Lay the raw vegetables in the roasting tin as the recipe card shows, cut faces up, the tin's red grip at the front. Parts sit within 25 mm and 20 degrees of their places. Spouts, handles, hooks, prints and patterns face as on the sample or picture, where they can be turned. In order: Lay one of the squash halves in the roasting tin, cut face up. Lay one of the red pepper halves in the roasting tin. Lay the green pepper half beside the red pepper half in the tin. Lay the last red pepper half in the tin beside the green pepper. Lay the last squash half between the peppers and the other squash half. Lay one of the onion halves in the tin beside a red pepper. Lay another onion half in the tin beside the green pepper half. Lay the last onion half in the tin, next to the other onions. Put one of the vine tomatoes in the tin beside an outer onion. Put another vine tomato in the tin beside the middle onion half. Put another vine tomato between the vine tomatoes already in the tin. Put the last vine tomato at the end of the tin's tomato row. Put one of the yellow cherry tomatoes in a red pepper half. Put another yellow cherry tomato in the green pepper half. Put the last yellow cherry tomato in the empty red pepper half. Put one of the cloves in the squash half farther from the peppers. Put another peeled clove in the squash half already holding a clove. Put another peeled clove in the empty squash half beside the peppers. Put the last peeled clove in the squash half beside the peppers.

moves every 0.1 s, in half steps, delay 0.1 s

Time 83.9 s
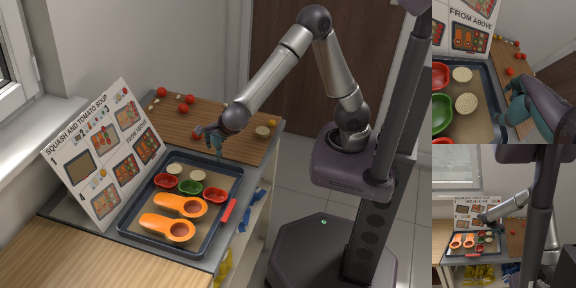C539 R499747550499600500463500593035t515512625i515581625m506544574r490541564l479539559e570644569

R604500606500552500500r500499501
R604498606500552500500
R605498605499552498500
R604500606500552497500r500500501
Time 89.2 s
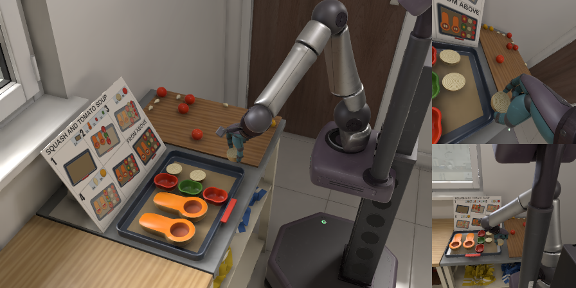C539 R513747543501600501460500591030t515515624i515576625m506544566r490541559l478541554e578640567

R454522413498460501500
R471526443498470501500
R487520475
hold
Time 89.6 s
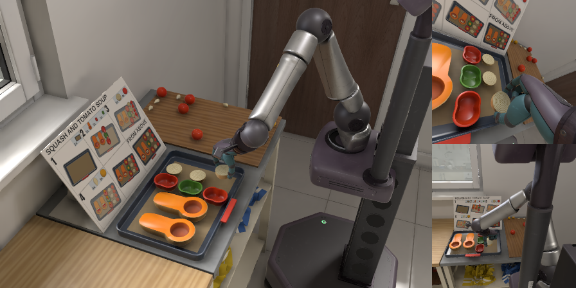C539 R505751528501600500439500580030t515515624i515576625m506544566r490541559l478541554e568645563

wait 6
R504498502
hold
hold
hold
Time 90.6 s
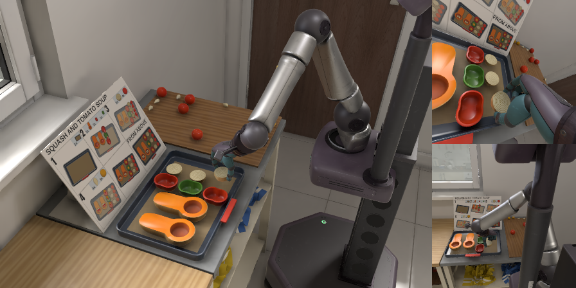C539 R505751528500600500438500579030t515515624i515576625m506544566r490541559l478541554e567646563

R503512500
R503528500
R503544500e468520496
R503548500
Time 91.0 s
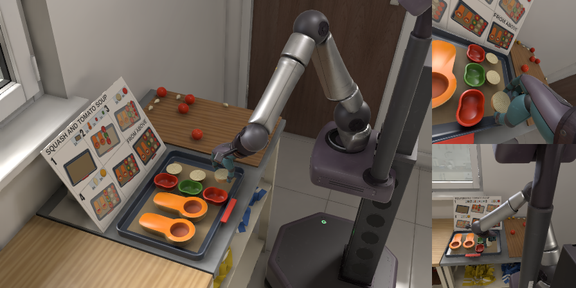C539 R505755527500600500438500579030t515515624i515576625m506544566r490541559l478541554e564647562

R501542502
R501532502
R501518502
hold
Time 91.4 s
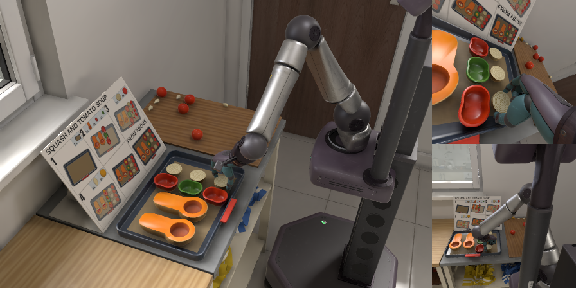C539 R504762527500600500438500579030t515515624i515576625m506544566r490541559l478541554e560650562

R503500500
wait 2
Rt500503500i500497500
Rt500501500i500499500
Rt500498500i500502500
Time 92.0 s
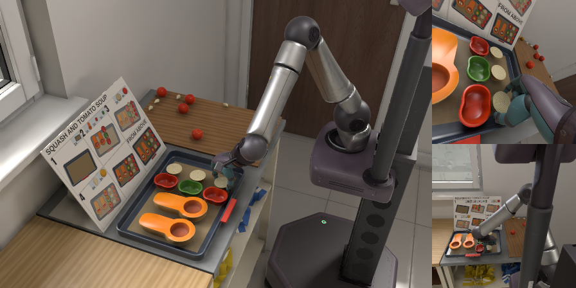C539 R505762527500600500438500579030t515515624i515576625m506544566r490541559l478541554e560650561

Rt500497500i500503500
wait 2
Ri500502500m500500503r500500502l500500502
Rm500500505
R501490502m500500506
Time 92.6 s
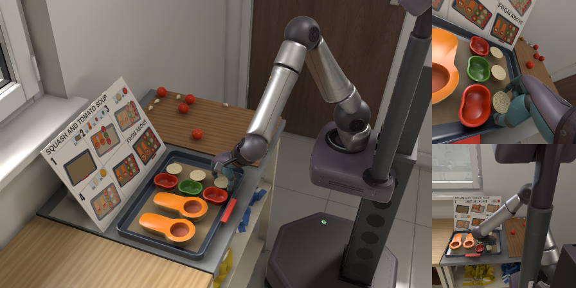C539 R505762527500600500438500579035t515512624i515580625m506544567r490541559l478541554e560650561

R501476502m500500505r500500502l500500502
R499452514
R494430534500504500500t500501500r500500502
R487426568500510500500r500500502l500500501
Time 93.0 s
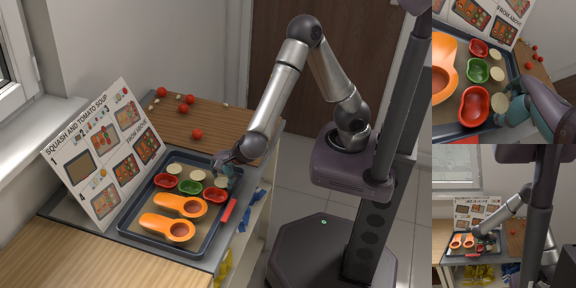C539 R504757528500600500438500579036t515512624i515581625m506544574r490541562l478541557e564647563

R476438600500514500500
R470460626500518500500r500500502e543480545
R466480640500518500500l500499501e529488544
R465492646500518500500r500499502l501498502e517496543
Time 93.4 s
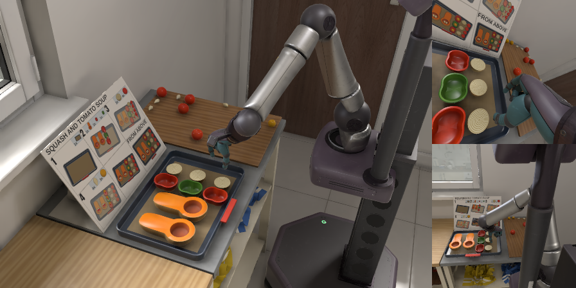C539 R501748542500600500444500583035t515512624i515581625m506544574r490541564l478541558e572643568

R465496646501518502500e511498538
R464498644501518502500
R464498644501518502500
R464498644500518500500
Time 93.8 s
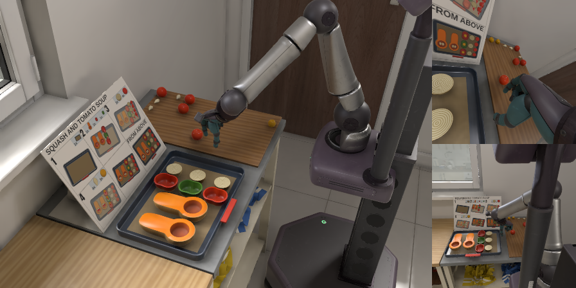C539 R494747567500600500453500588035t515512624i515581625m506544574r490540566l479539560e574643575

R467498645500518500500
R467498645501518502500
R465498646501518502500e480522548
R465498646501518502500
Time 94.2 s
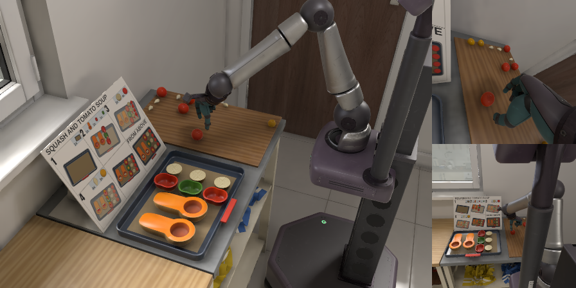C539 R488747592501600500463501593035t515512624i515581625m506544574r490540566l479539560e572645581

R465498646501518502500
R465500643501518502500
R465500643501516502500
R467500639500516500500e466544557
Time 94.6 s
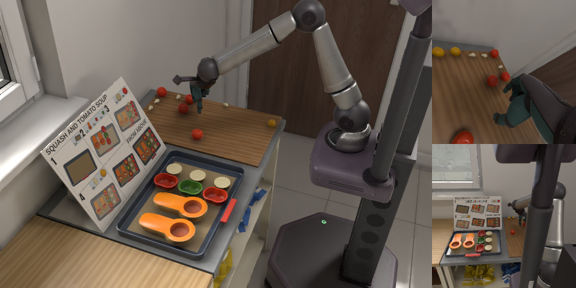C539 R481747617500600500473500596035t515512624i515581625m506544574r490540566l479539560e568650590

R468502631501516502500e468548555
R474506610501514502500
R481510581501510502500
R490508547501506502500
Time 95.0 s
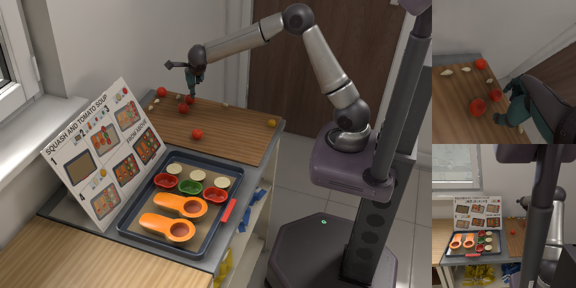C539 R475748642500600500483500599035t515512624i515581625m506544574r490540566l479539560e561659601

R496504524
R501502507
hold
hold
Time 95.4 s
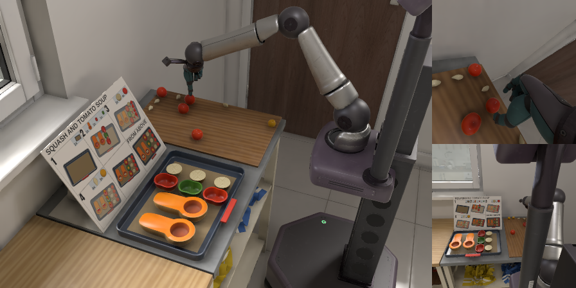C539 R474749646500600500485500599035t515512624i515581625m506544574r490540566l479539560e560660602

hold
hold
R502498499
R500498497
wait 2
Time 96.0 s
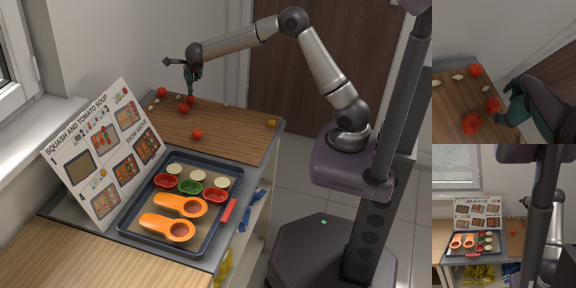C539 R474749646500600501485499599035t515512624i515581625m506544574r490540566l479539560e560660601

hold
R504514499
R506528501
R506544501
R504548502
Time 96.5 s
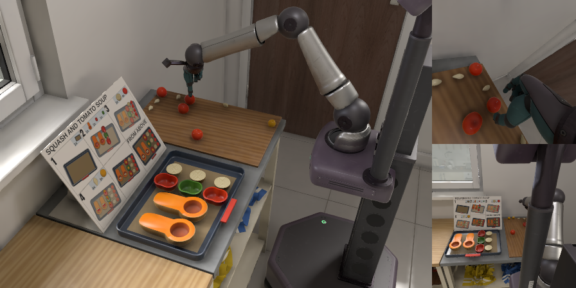C539 R474751646500600500485500599035t515512624i515581625m506544574r490540566l479539560e559661602

R503546500
R502536499
R502520499
hold
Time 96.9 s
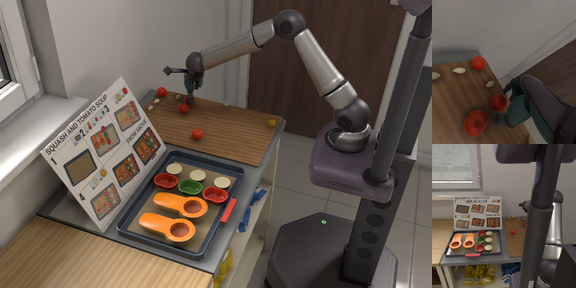C539 R474759646500600500485500599035t515512624i515581625m506544574r490540566l479539560e557663602

hold
hold
Rt500505500i500495500
hold
Rt500505500i500495500
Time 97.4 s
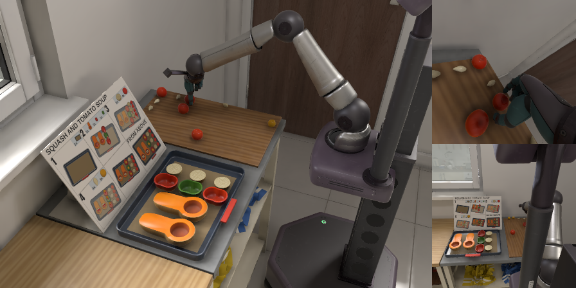C539 R474760646500600501485499599034t515513624i515580625m506544574r490540566l479539560e556664602

Rt500504500i500495500
Rt500504500i500495500
Ri500495500
Rt500504500i500495500
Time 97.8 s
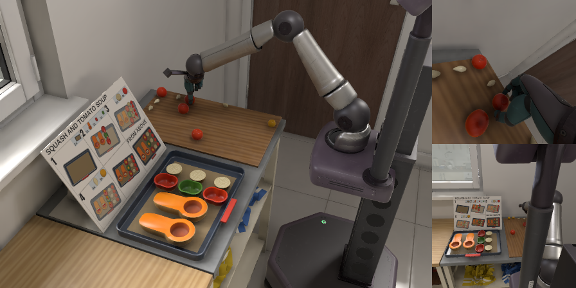C539 R474760646500600501485499599024t515520624i515573625m506544574r490540566l479539560e556664602

Rt499500500i500499500
Rt500504499i500496499m500500499r500500498l500500499
Rm500500497r500500497l500500498
Rt500505499i500495499l501500497
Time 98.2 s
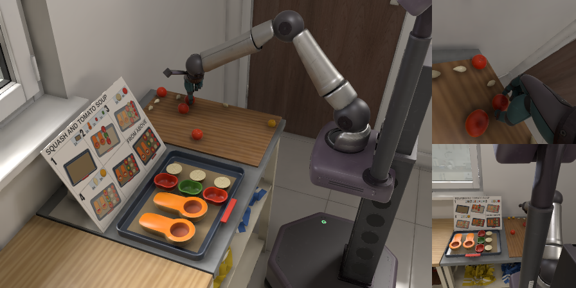C539 R474760646500600501485499599022t515520624i515572625m506544573r490540565l479539559e556664602

R502484499m500500497r500500497
R502468496m500500497l500501498
R499442480498496501500r500501498
R498430457498492501500e527468485
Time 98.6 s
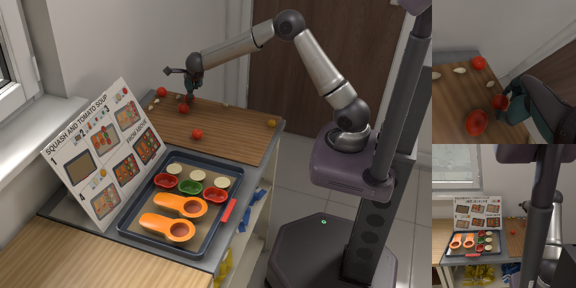C539 R474757645500600501485499599022t515521624i515571625m506544569r490540562l479539556e557663602

R496432420500486500500e528462474
R496448389499480498500
R494470367499478498500
R496486360499478498500
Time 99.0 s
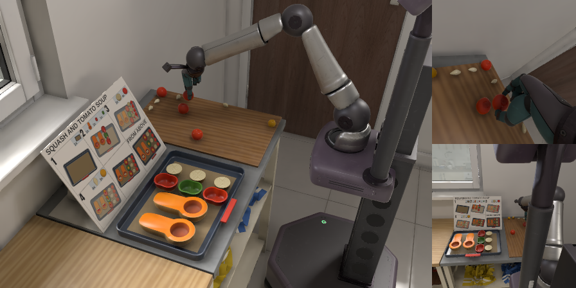C539 R473746629500600500475500597022t515521624i515571625m506544568r491541561l479540556e562655596

R495494359500478500500
R495496359500476500500e500484459
R493498360500476500500e498490463
R495498359500478500500e493494464
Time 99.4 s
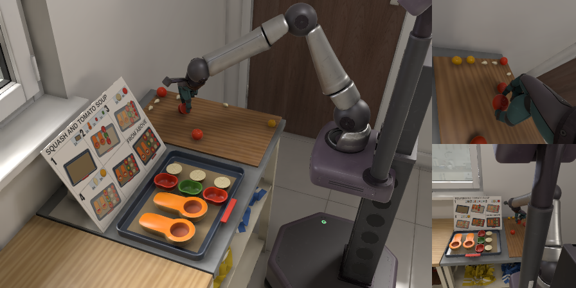C539 R472746604500600500462500592022t515521624i515571625m506544568r491541561l479540556e563652588

R495500359500478500500e489496462
R493498357498478501500
R495500359497478500500
R494502362497478500500
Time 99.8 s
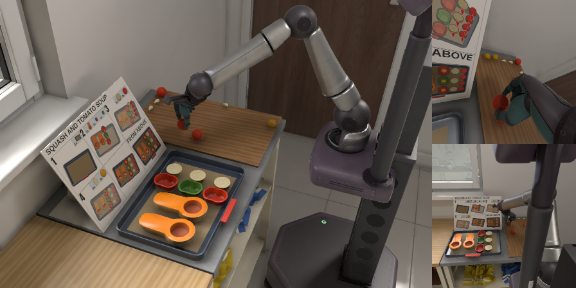C539 R470746583500600500451500587022t515521624i515571625m506544568r491541561l479540556e561651583

R495508372500478500500
R495514387500480500500e473514468
R496520417500484500500e474516478
R499524449498490501500e477516488
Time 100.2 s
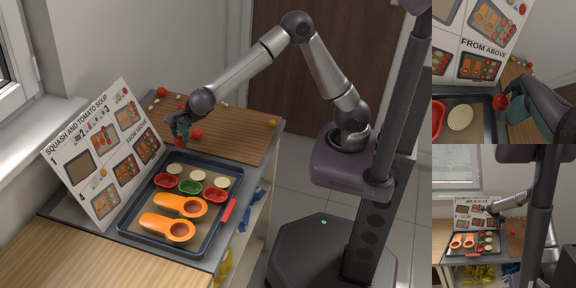C539 R469748561500600500441500581022t515521624i515571625m506544568r491541561l479540556e558652575

R501518476
hold
hold
hold
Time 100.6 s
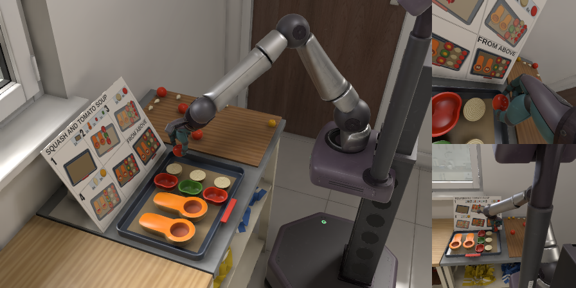C539 R469751556500600499438500579022t515521624i515571625m506544568r491541561l479540556e555654574

hold
hold
R503498503
R504498505
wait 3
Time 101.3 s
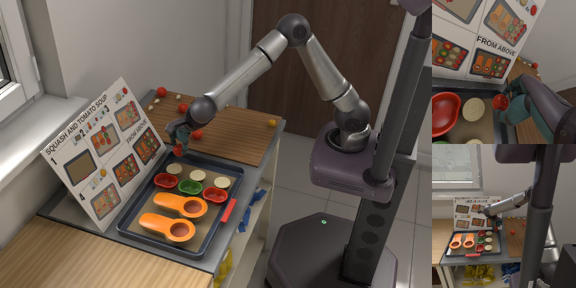C539 R469751556500600499438500579022t515521624i515571625m506544568r491541561l479540556e555654574

hold
R503514500
R502530499
R502546499502500499500
R502548499
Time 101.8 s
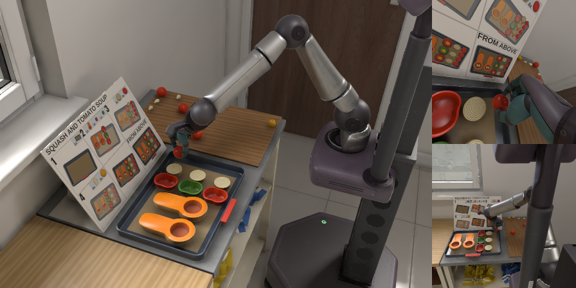C539 R469754556500600500438500579022t515521624i515571625m506544568r491541561l479540556e554655574

R503542500
R504532502
R501518502
hold
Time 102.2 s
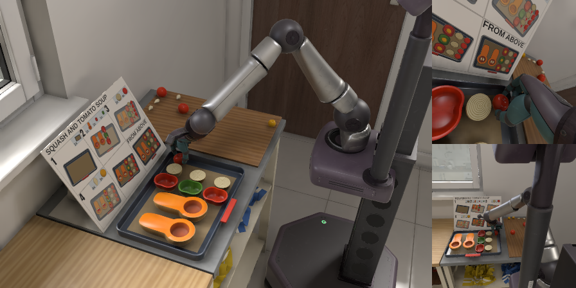C539 R469761556500600500438500579022t515521624i515571625m506544568r491541561l479540556e551658573

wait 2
Rt501503500i501497500l500500499
Rt500501500i500499500l500500499
Rt500499500i500501500l500500501
Rt500497500i500503500l500500501
Rt500497500i500503500
hold
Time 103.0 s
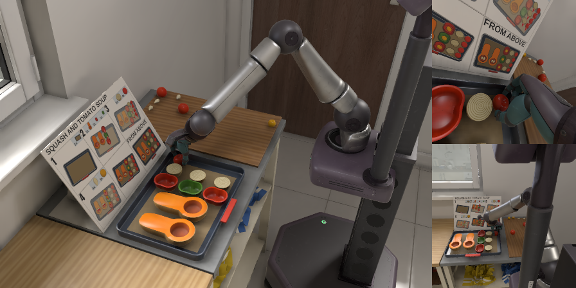C539 R469762556500600500438500579026t515518624i515574625m506544568r491541561l478540556e550658573

Rt500499500i500503500m500500502r500500502l500500501
R504498502m500500504l500500502
R504496502m500500505r500499503
R504482502r500500502
R502464506r499500502l501500501
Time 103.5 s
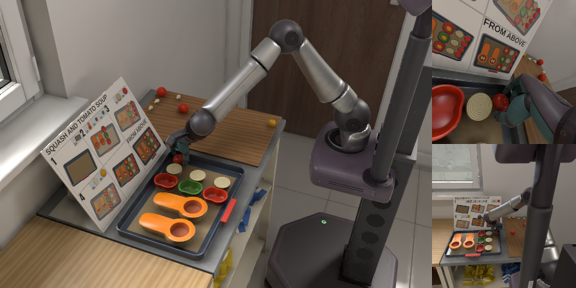C539 R469761556500600500438500579028t515517624i515577625m506543573r491540564l478540558e551658573

R502438527500510500500m500500501r499500502l501499502e526480515
R500424557500520500500l501500501e531478521
R501430595500532500500r500500501l500500501e528482531
R501452627500540500500
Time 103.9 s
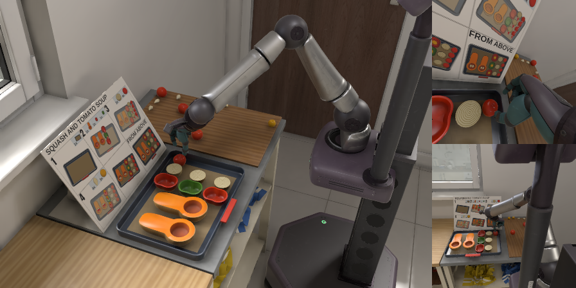C539 R469752562500600500444500583028t515517624i515577625m506543574r490540566l479539559e554655574

R501474645500544500500
R501490652500544500500
R501496652500544500500
R503498654500544500500e490520545
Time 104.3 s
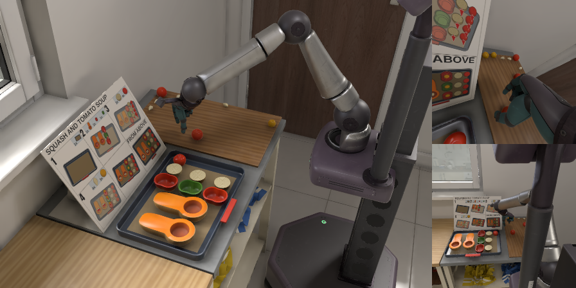C539 R469747586500600500467500594028t515517624i515577625m506543574r490540566l478539560e557654580

R501498655501544502500e484528547
R501500655501544502500e481532549
R501502645500542500500
R502504631500538500500
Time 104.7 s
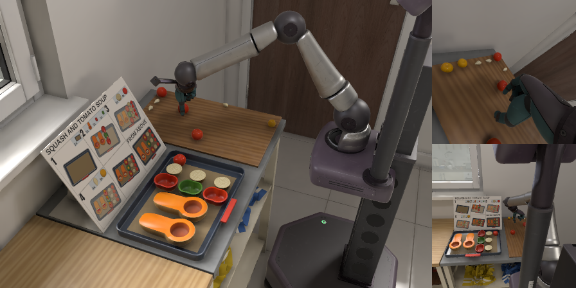C539 R469747612500600500492500600028t515517624i515577625m506543574r490540566l478539560e555658588

R502508602500530500500
R502510571501522502500
R502508537
R503504516
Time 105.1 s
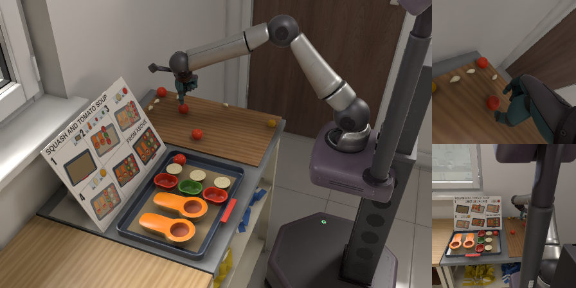C539 R469749629500600500510500599028t515517624i515577625m506543574r490540566l478539560e551664594

R503500503500502500500
hold
hold
R502512499t500495500i500505500
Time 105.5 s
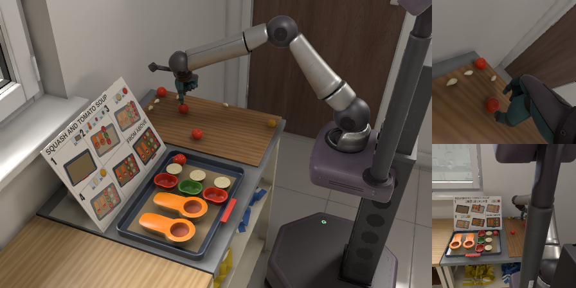C539 R469749630500600500512500599028t515517624i515577625m506543574r490540566l478539560e550665594

R502528499
R502544499i500504500
R500548500
R501544502e486520509
